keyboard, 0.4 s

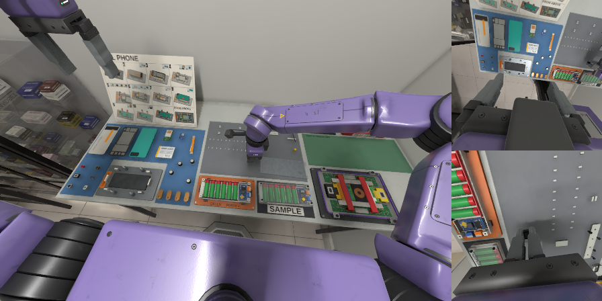R 98 521 292, 1 100 1, 3 -1 100, 12. L -300 184 327, 0 100 0, 99 0 -12, 94. Base. Head 7 58. Camera 1382, 0 85 53, 100 0 0

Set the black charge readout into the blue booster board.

R> a24 f4 s83 e2 x12
